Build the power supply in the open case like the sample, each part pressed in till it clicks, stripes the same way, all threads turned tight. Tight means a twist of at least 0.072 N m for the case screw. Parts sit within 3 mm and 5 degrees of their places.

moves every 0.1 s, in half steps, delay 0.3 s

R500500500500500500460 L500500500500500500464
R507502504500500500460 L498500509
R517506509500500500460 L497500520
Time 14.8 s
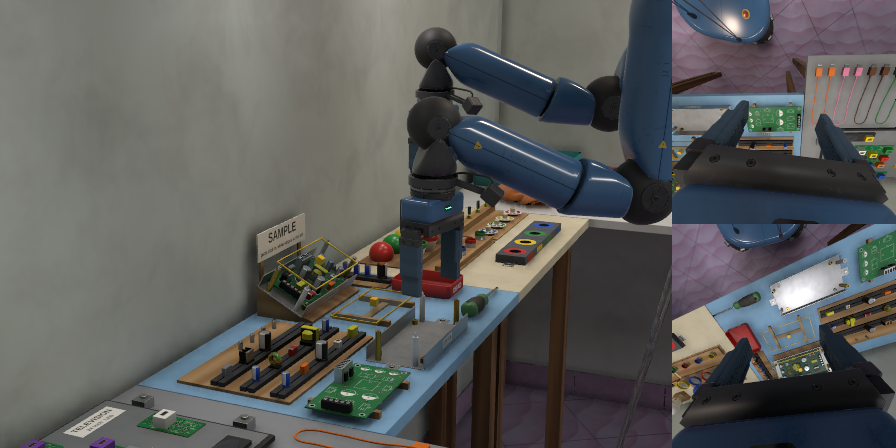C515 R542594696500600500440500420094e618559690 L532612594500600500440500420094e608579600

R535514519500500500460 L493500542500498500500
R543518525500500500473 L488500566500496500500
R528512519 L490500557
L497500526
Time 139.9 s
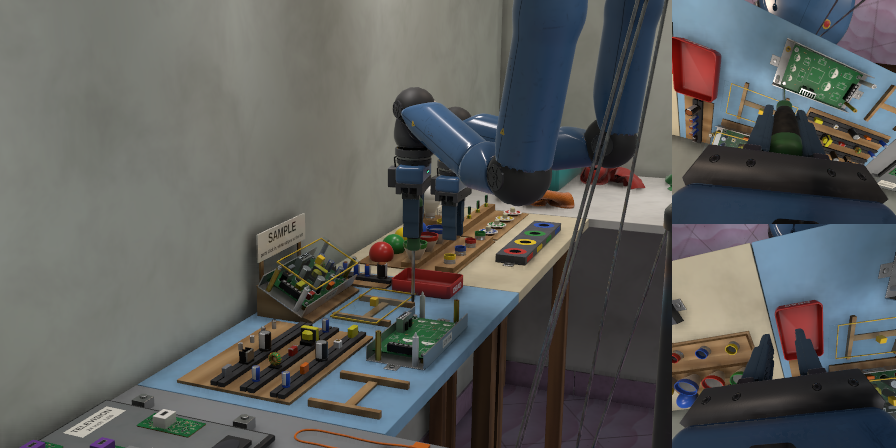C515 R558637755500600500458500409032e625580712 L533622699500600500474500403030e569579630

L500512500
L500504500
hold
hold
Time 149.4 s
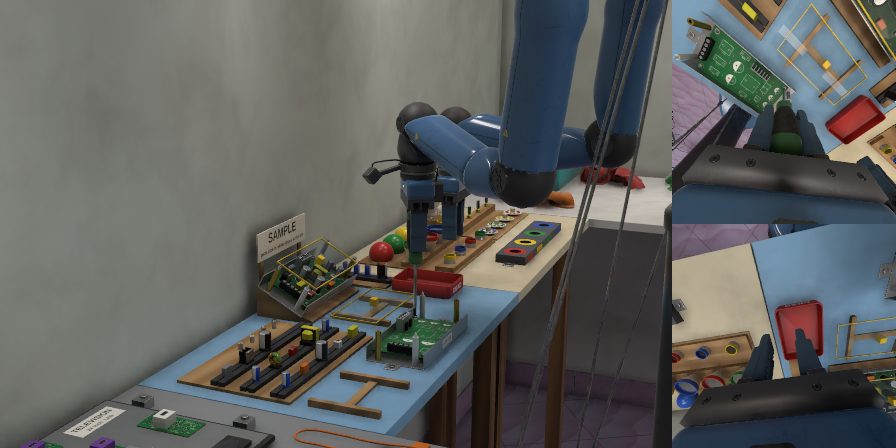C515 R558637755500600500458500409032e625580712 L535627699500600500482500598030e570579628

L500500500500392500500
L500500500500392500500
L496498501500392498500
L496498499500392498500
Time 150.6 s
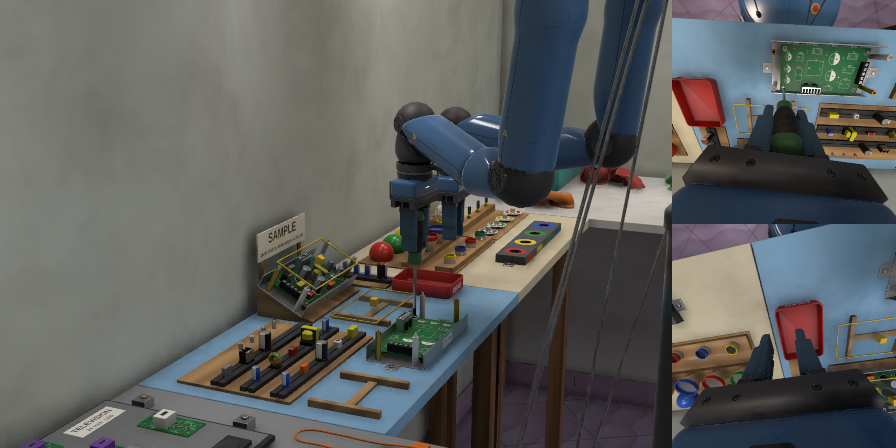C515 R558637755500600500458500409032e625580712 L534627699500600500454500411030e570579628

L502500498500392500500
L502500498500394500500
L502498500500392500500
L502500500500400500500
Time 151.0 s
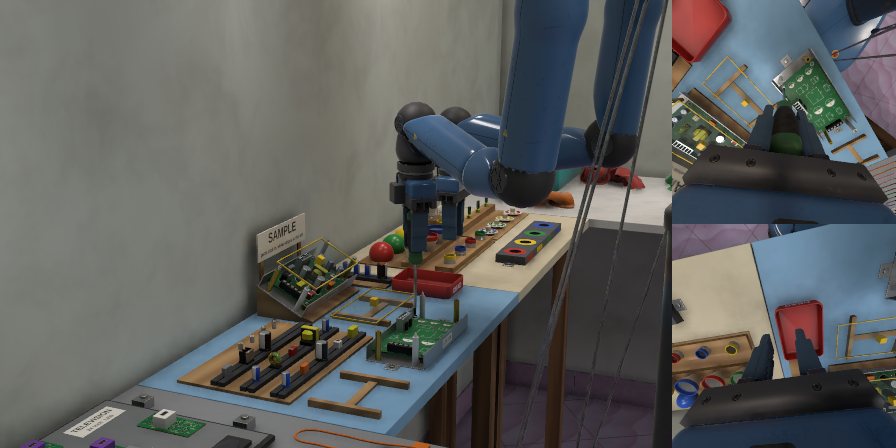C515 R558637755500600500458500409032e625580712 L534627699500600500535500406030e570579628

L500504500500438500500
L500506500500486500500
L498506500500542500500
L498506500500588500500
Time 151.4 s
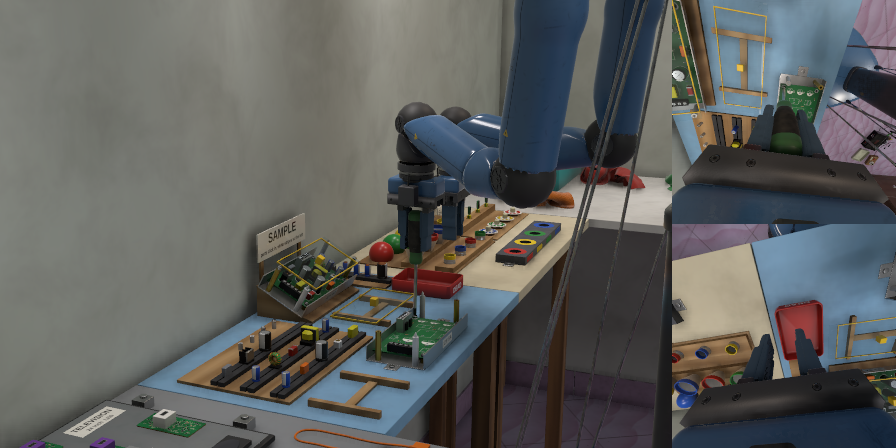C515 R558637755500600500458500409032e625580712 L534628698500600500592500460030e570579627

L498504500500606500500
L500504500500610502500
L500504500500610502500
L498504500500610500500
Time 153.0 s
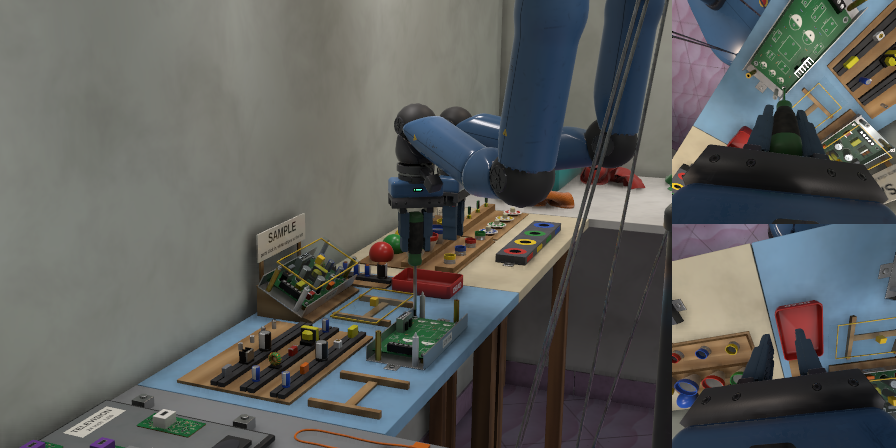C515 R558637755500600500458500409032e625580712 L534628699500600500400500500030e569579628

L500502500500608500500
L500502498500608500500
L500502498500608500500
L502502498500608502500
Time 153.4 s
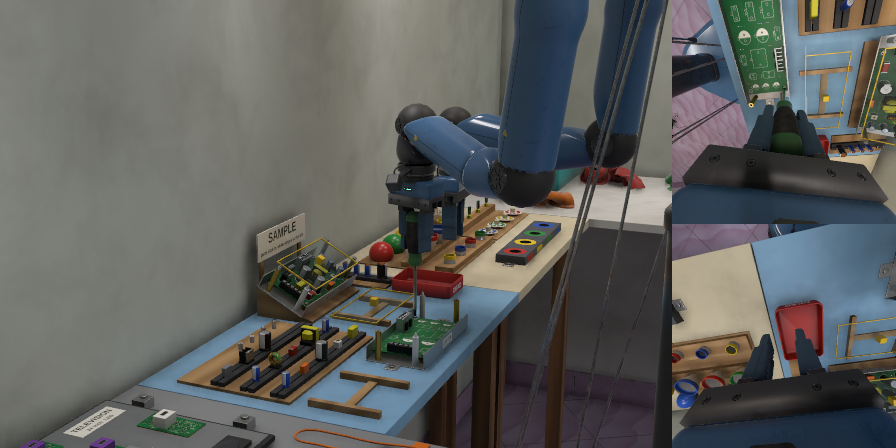C515 R558637755500600500458500409032e625580712 L534628699500600500433500574030e570579628

L502502498500608502500
L500502498500600500500
L500502498500562500500
L500502498500522500500
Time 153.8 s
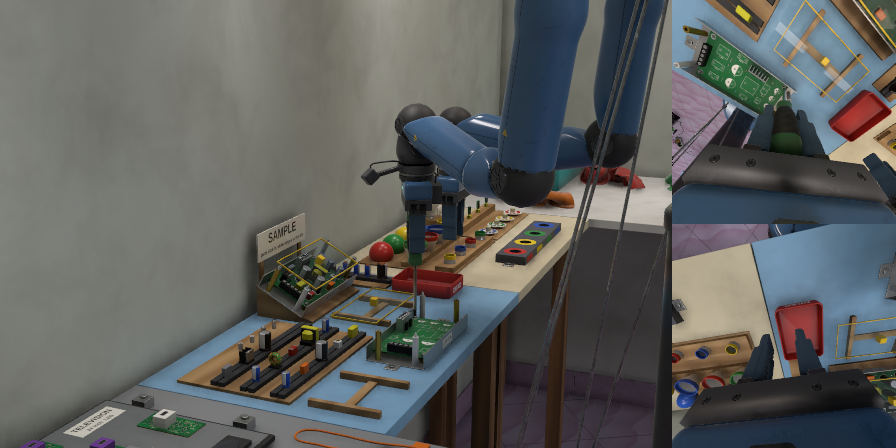C515 R558637755500600500458500409032e625580712 L535628699500600500509500600030e570579628

hold
hold
L500498500
L498496498500492500500
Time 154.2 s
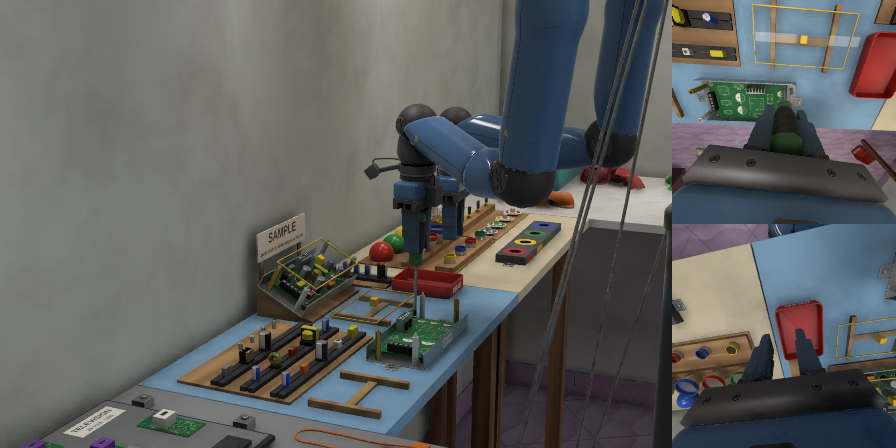C515 R558637755500600500458500409032e625580712 L535628699500600500555500583030e570579628

L498494500500452500500
L498496502498412500500
L500498502498396500500
L502498500500394502500
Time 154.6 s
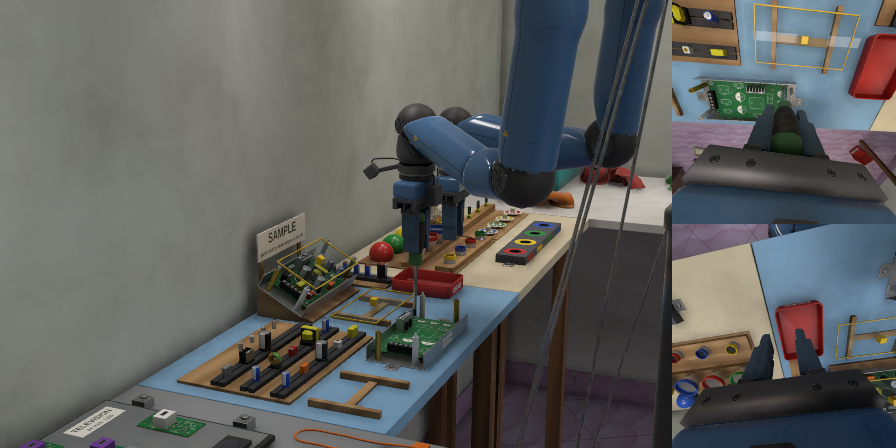C515 R558637755500600500458500409032e625580712 L534628699501600501549499587030e570579628

L502500500500392502500
L500500502500392500500
L500498502500392500500
L498498500500392500500
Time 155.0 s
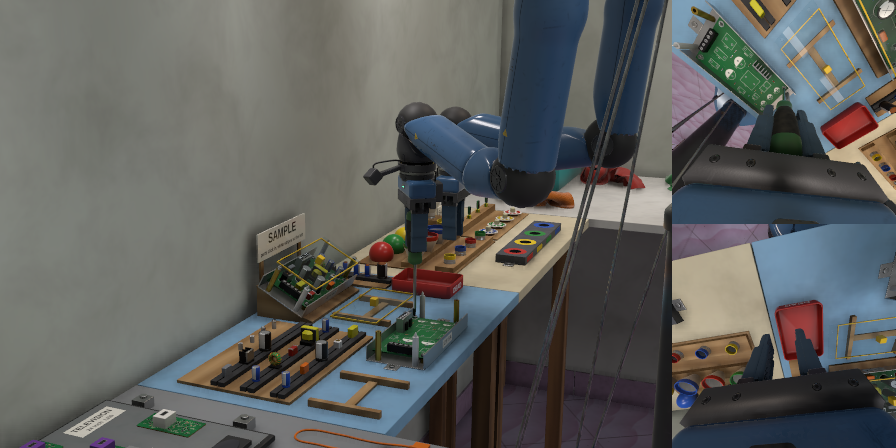C515 R558637755500600500458500409032e625580712 L534628699500600500472500596030e570579628

L498500500500394500500
L500500500500392500500
L500498498500392500500
L500498498500392500500
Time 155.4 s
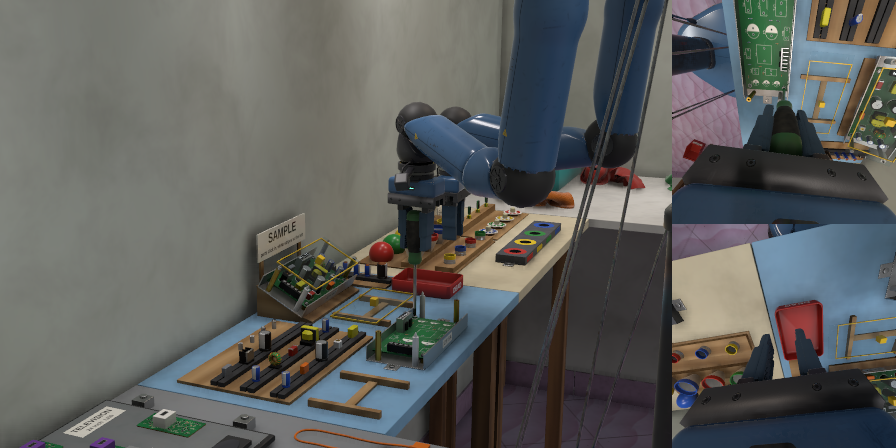C515 R558637755500600500458500409032e625580712 L534628699500600500410500544030e570579628

L500500500500392500500
L500500500500392500500
L498498498500394500500
L500498498500394500500
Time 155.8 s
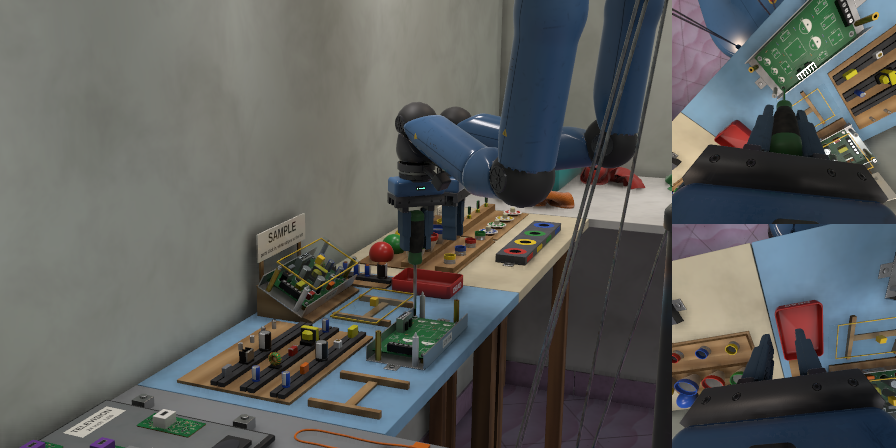C515 R558637755500600500458500409032e625580712 L534628699500600500407500463030e570579628

L499500496502392500500
L500500498500392500500
L502498500500392500500
L502498500500392500500
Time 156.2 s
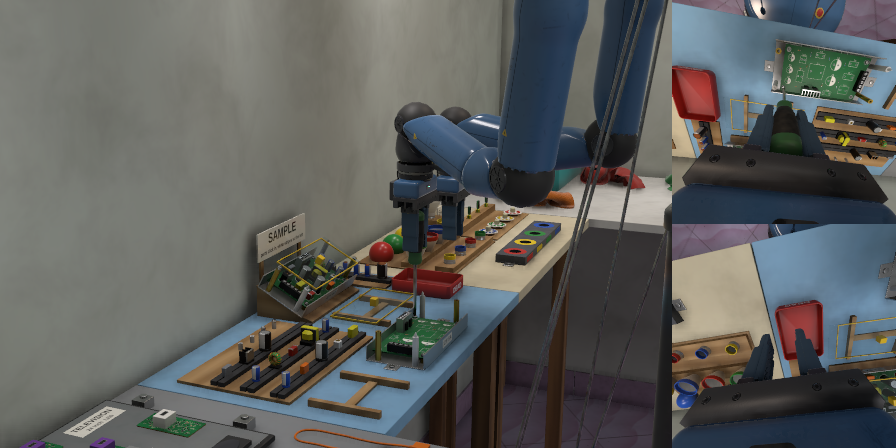C515 R558637755500600500458500409032e625580712 L534628699500600500464500407030e570579628

L500500500500392500500
L500500500500392500500
L502498500500392500500
L502498498500400500500
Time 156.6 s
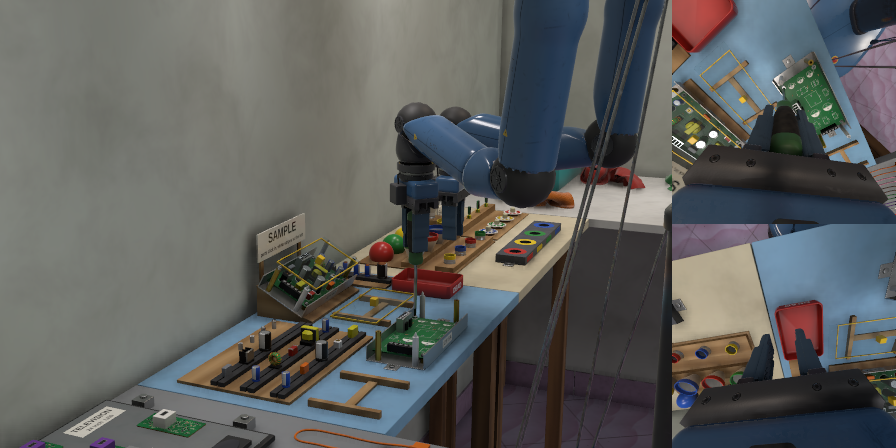C515 R558637755500600500458500409032e625580712 L534628698500600500544500410030e570579628

L502504498500440500500
L500508500500488500500
L498506500500542500500
L498506500500586500500
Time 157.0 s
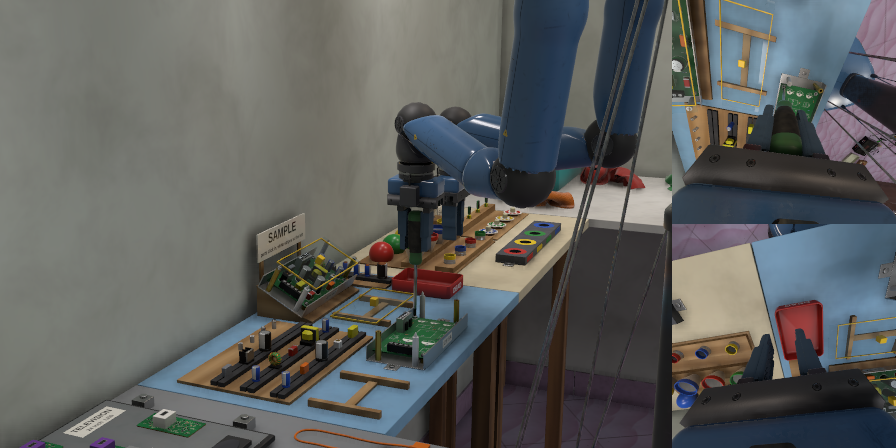C515 R558637755500600500458500409032e625580712 L534628698500600500594500465030e570579628

L500504500500606502500
L500504500500610502500
L498504500500610500500
L498504500500610500500
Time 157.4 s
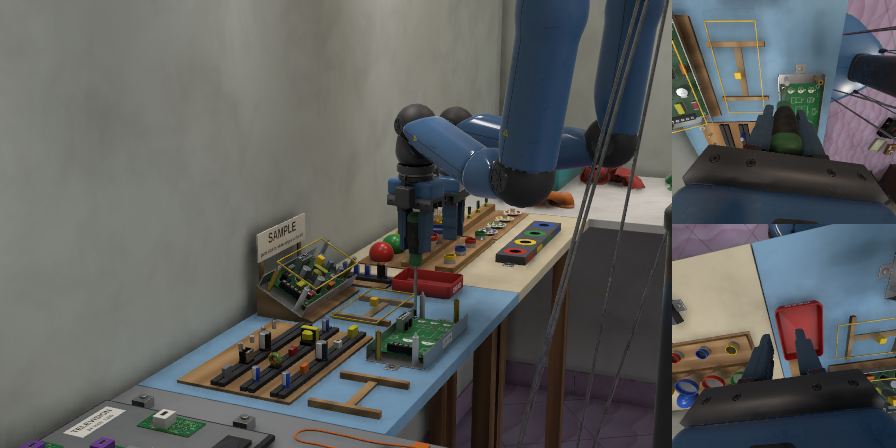C515 R558637755500600500458500409032e625580712 L534628699501600500573500431030e570579628

L498504500500610500500
L498504500500610500500
L498504500500608500500
L498504500500608500500
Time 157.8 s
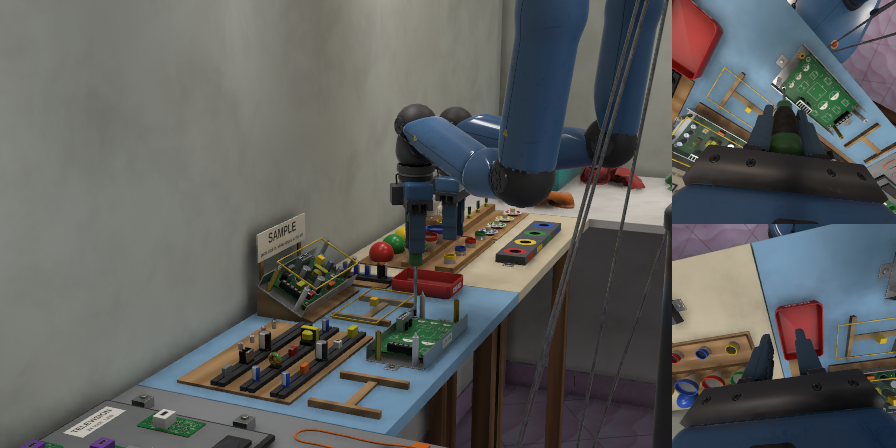C515 R558637755500600500458500409032e625580712 L534628699500600500498500400030e570579628

L502504500500610502500
L502504500500610502500
L500504500500610500500
L500502500500610500500
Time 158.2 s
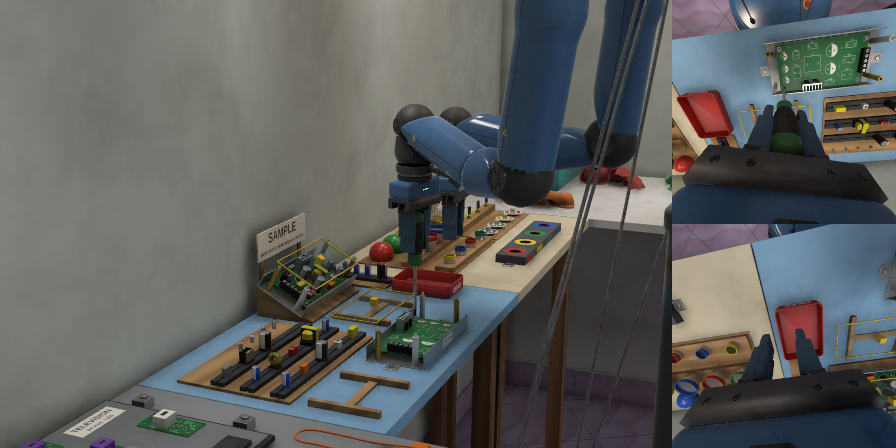C515 R558637755500600500458500409032e625580712 L534628699501600500425501434030e569579628

L500502500500610500500
L500502500500608500500
L500502500500608500500
L502502500500610502500
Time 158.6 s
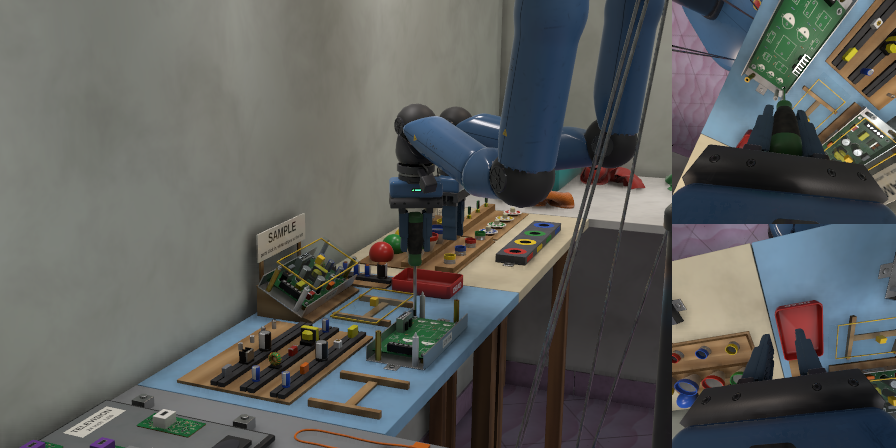C515 R558637755500600500458500409032e625580712 L534628699500600500401500511030e569579628

L502502500500610502500
L500502500500608500500
L500502498500608500500
L499502496502608500500
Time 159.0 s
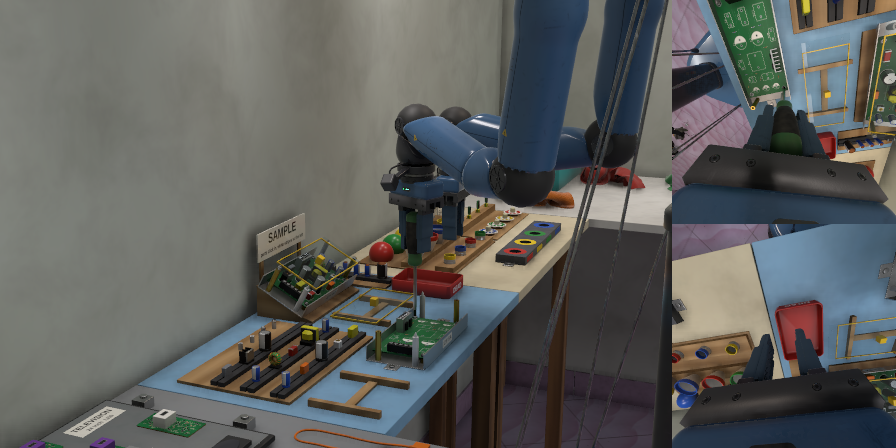C515 R558637755500600500458500409032e625580712 L535628699500600500441500581030e569579628

L501502496502608502500
L502502498500600502500
L498502498500562500500
L500502498500522500500
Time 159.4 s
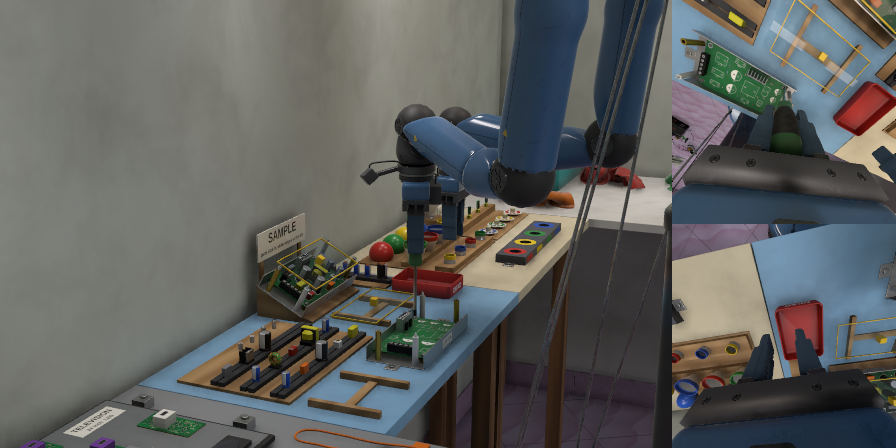C515 R558637755500600500458500409032e625580712 L535628699501600500520500598030e570579628

hold
L500502500
hold
L500498500
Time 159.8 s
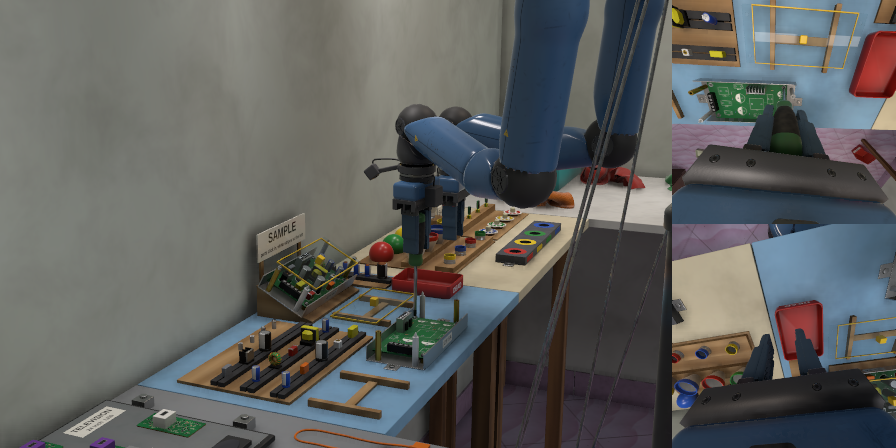C515 R558637755500600500458500409032e625580712 L535628699500600501555499583030e570579627

L500496498500490500500
L500494500500452500500
L500496502498414500500
L501498504498396500500
L498498502500392500500
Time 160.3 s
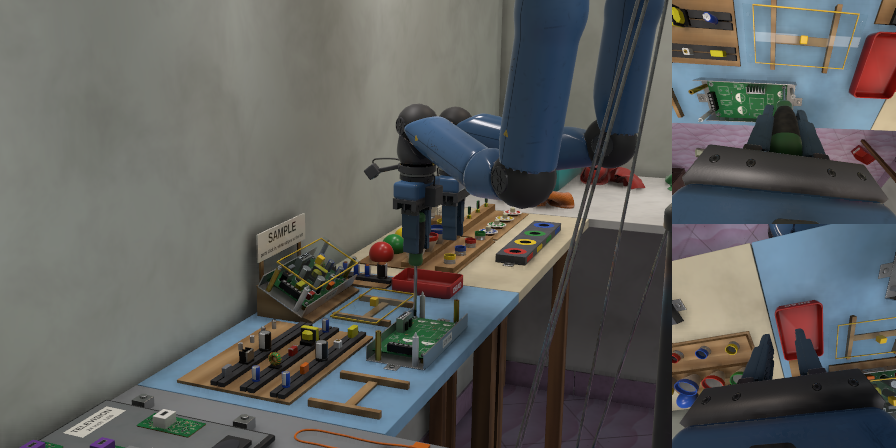C515 R558637755500600500458500409032e625580712 L535628699500600501553499585030e570579627

L498498502500392500500
L500500500500392500500
L500500500500392500500
L498500498500392500500
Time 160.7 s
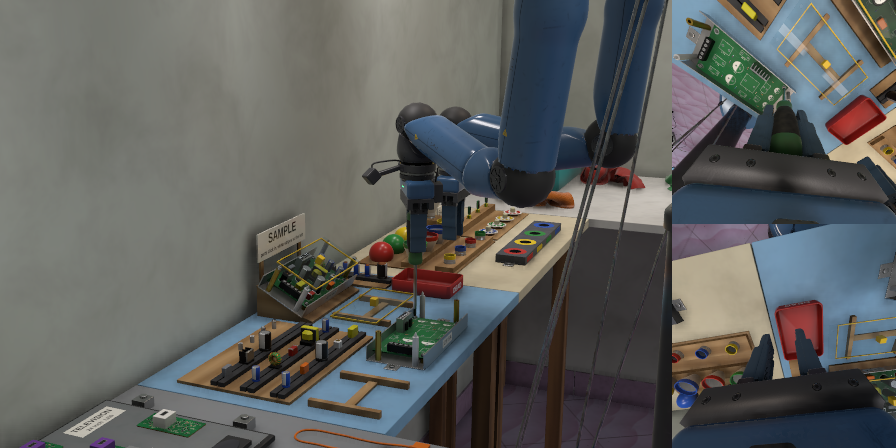C515 R558637755500600500458500409032e625580712 L534628699500600500482500598030e570579628

L498498498500392500500
L500498500500394500500
L500500500500394500500
L500500498500392500500
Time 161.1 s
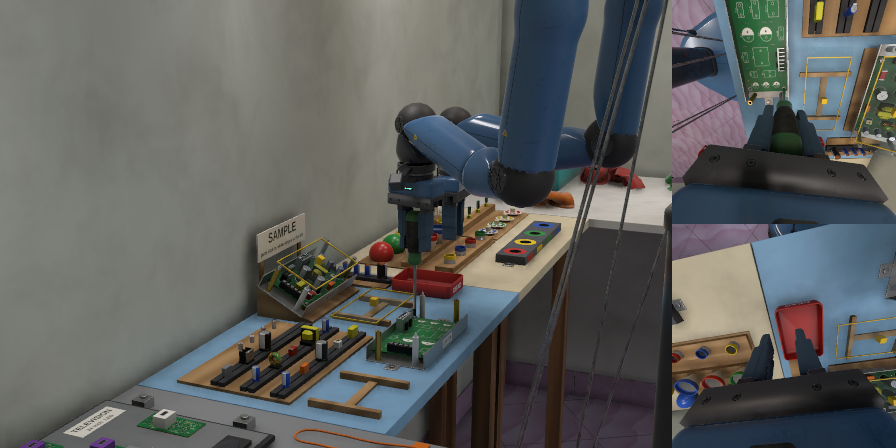C515 R558637755500600500458500409032e625580712 L534628699500600500415500553030e570579628

L500498498500392500500
L500498498500392500500
L500500500500392500500
L500500500500392500500
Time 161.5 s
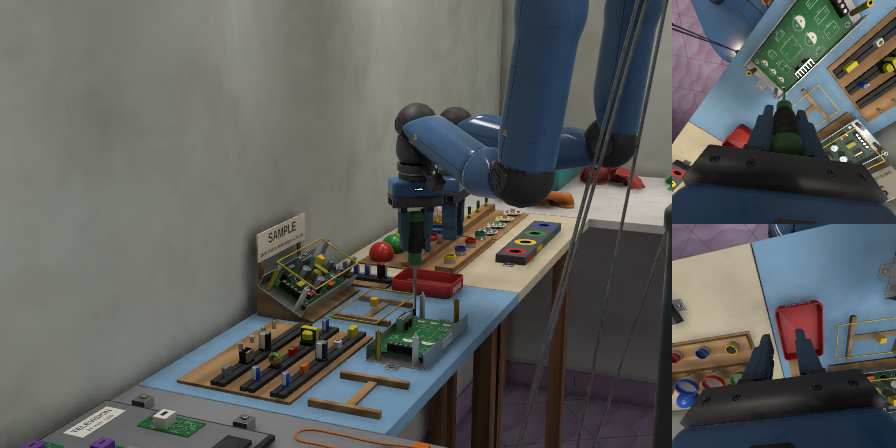C515 R558637755500600500458500409032e625580712 L534628699500600500404500474030e570579628

L500498500500392500500
L502498498500394500500
L502498498500394500500
L502500500500392500500
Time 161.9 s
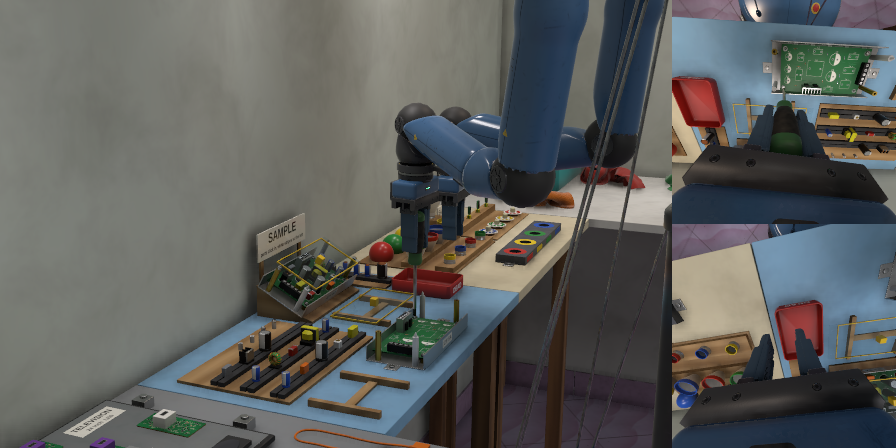C515 R558637755500600500458500409032e625580712 L534628699500600500455500411030e570579628

L500500500500392500500
L500498500500392500500
L500498500500392500500
L500500500500400500500
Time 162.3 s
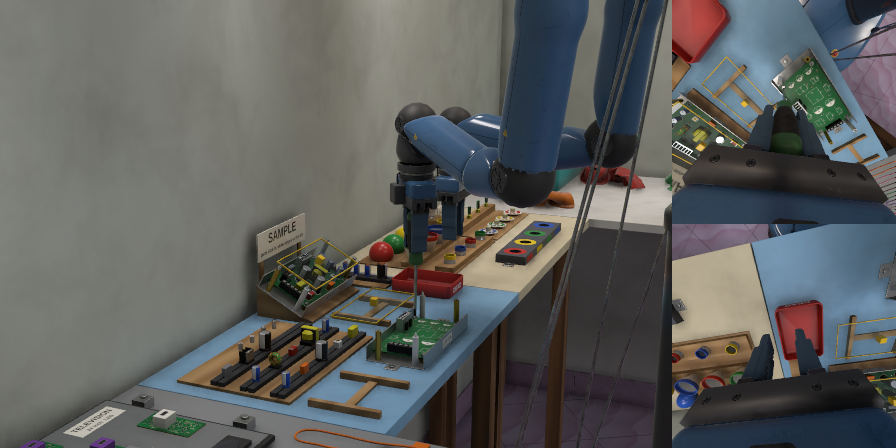C515 R558637755500600500458500409032e625580712 L534628699500600500535500406030e570579628

L500504500500438500500
L500506500500486500500
L502506500500542502500
L499506496502588502500
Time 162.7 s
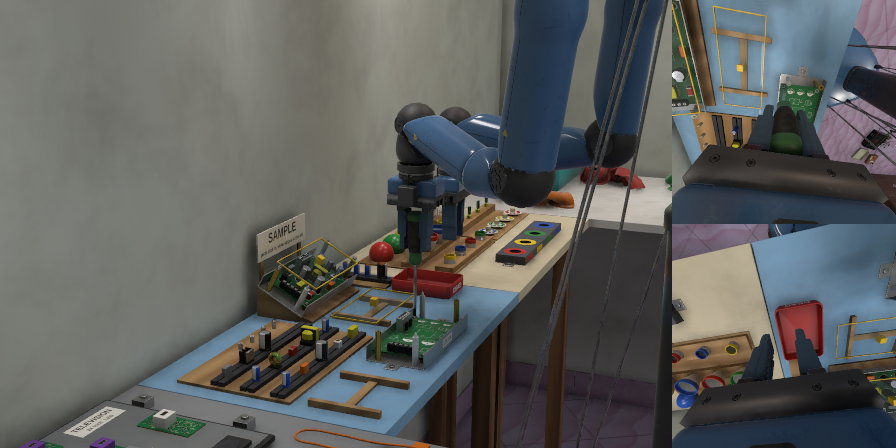C515 R558637755500600500458500409032e625580712 L534628699500600500592500460030e570579628

L497504496502606500500
L498504500500608500500
L498504502498610500500
L498504500500610500500
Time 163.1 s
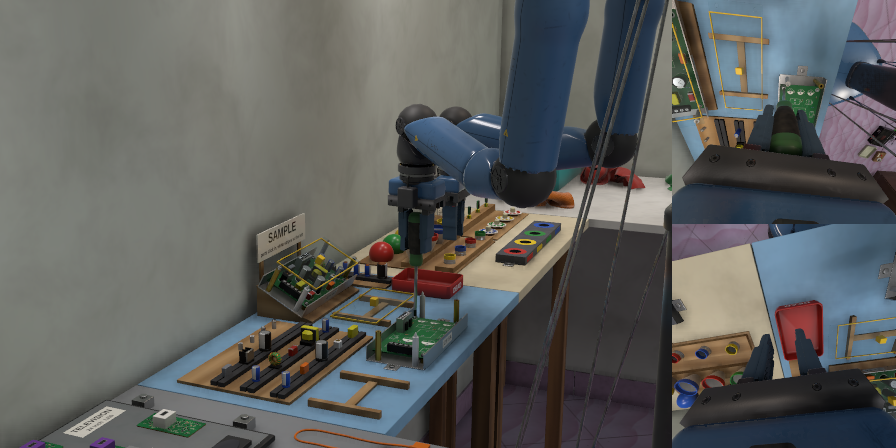C515 R558637755500600500458500409032e625580712 L534628698500600500579500439030e570579627

L500504500500610502500
L500504500500610502500
L498504500500610500500
L498504500500610500500
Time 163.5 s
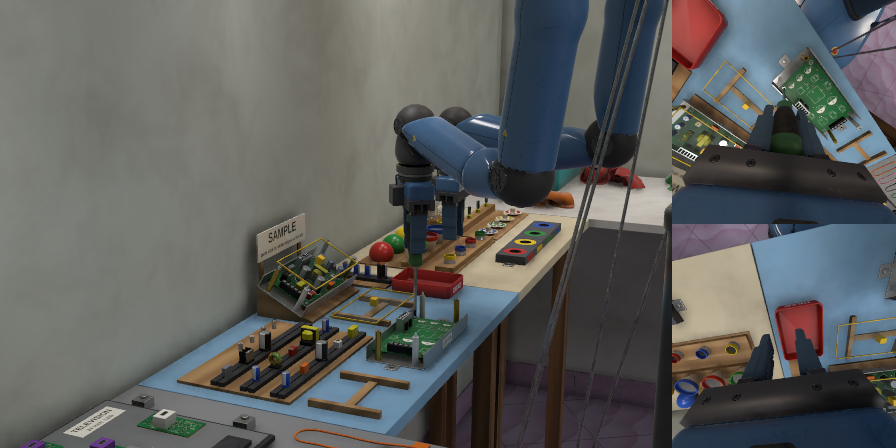C515 R558637755500600500458500409032e625580712 L534628699501600500509500400030e570579628

L498504500500610500500
L502504500500610502500
L502502500500610502500
L500502500500610500500
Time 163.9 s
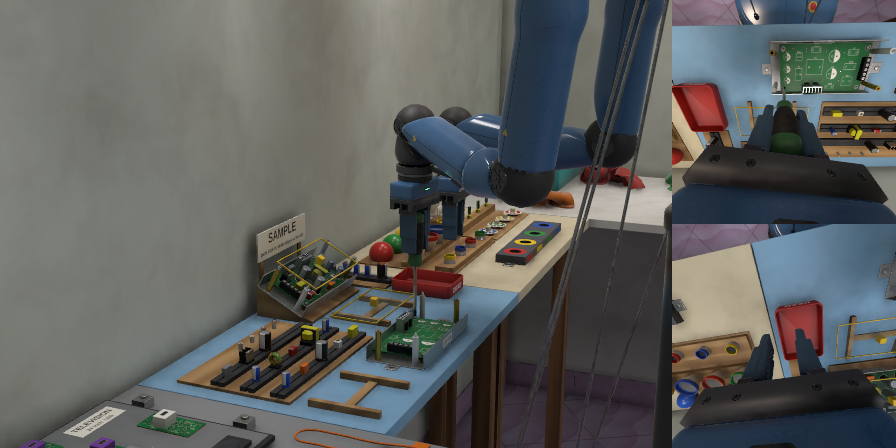C515 R558637755500600500458500409032e625580712 L534628699501600500432501426030e569579628

L500502500500610500500
L502502500500608502500
L502502500500608502500
L500502500500608500500
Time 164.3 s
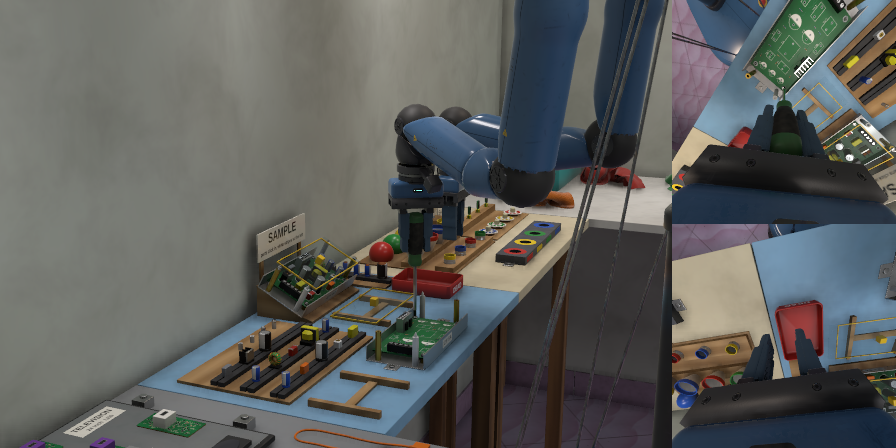C515 R558637755500600500458500409032e625580712 L534628699501600500400501501030e569579628

L500502498500608500500
L500502500500608500500
L502502498500608502500
L502502498500606502500
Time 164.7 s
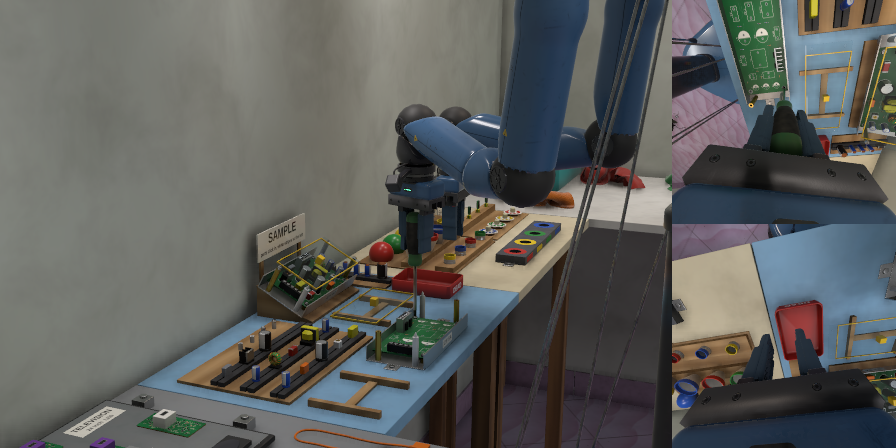C515 R558637755500600500458500409032e625580712 L534628699501600500433500575030e569579628

L500502498500608500500
L500502498500600500500
L500502498500562500500
hold
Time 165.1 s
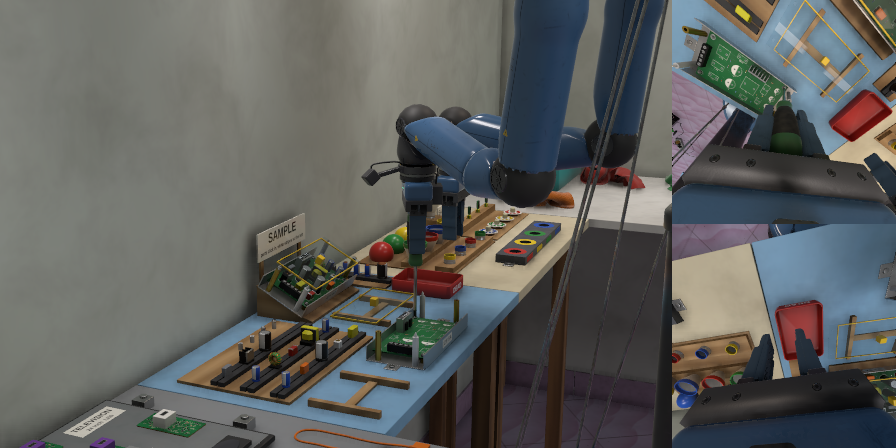C515 R558637755500600500458500409032e625580712 L535629699500600500510500600030e570579628

hold
L500502500
hold
L500498500
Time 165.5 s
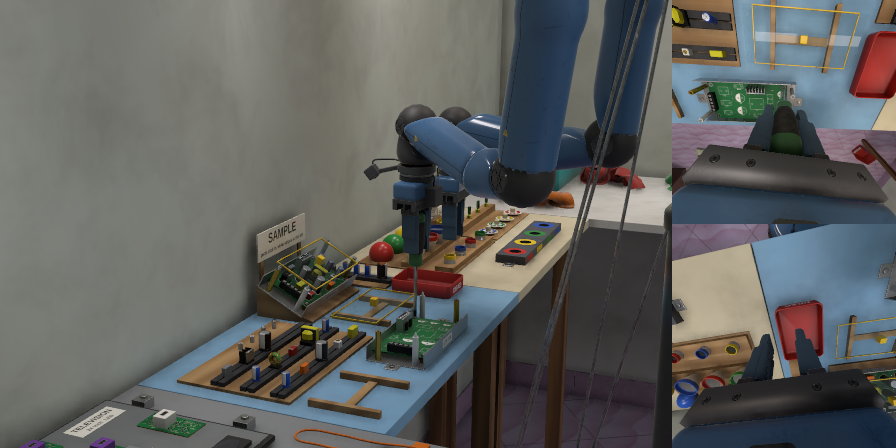C515 R558637755500600500458500409032e625580712 L535629699500600500555500584030e570579628

L500496500500492500500
L500494500500454500500
L498496500500412500500
L498498500500396500500
L500498500500394500500
L500498500500392500500
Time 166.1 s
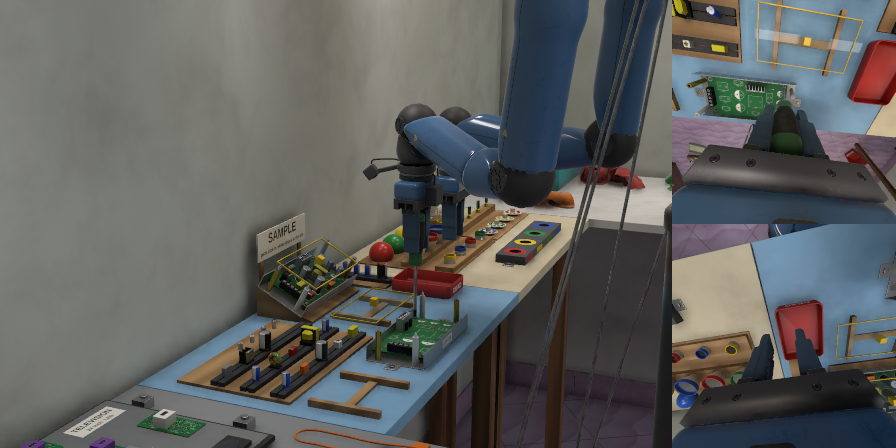C515 R558637755500600500458500409032e625580712 L535628699501600500542500591030e570579628

L500500500500392500500
L500500500500392500500
L500500502498392500500
L500498502498392500500
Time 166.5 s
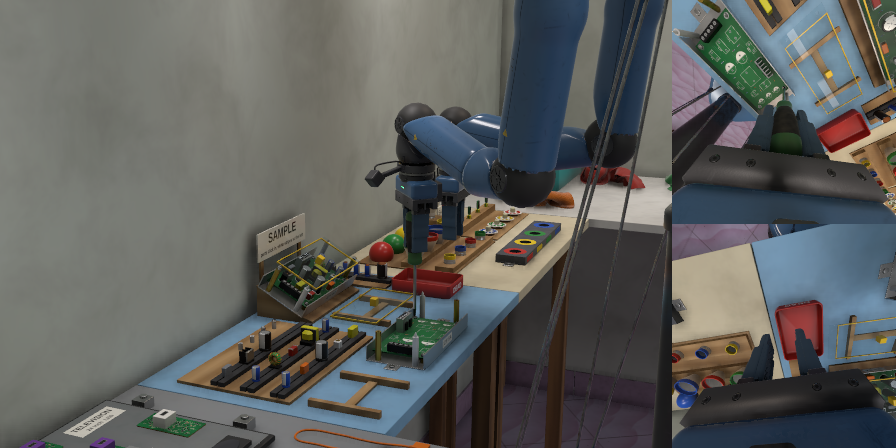C515 R558637755500600500458500409032e625580712 L534628699501600500462500593030e570579628

L498498500500394500500
L498500498500392500500
L500500498500392500500
L500498498500392500500
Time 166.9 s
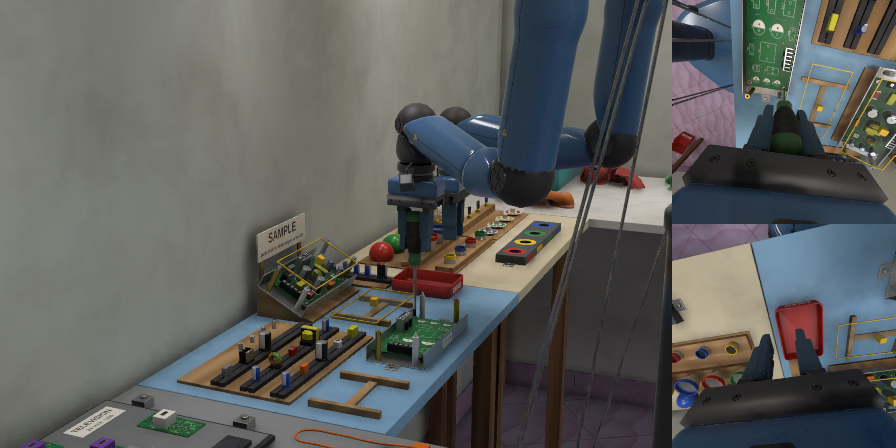C515 R558637755500600500458500409032e625580712 L534628699500600500406500534030e569579628

L500498498500392500500
L500500498500392500500
L500500500500392500500
L500498500500392500500
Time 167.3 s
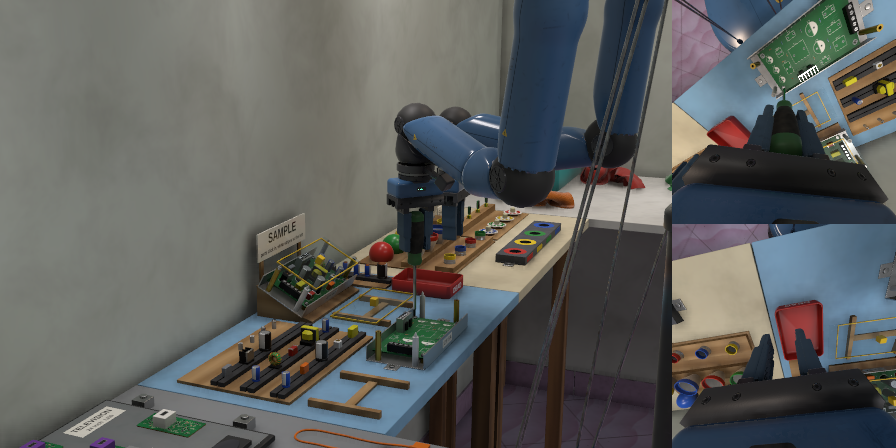C515 R558637755500600500458500409032e625580712 L534628699500600500411500454030e570579628

L502498498500392500500
L502500498500394500500
L500500500500394500500
L500498500500392500500
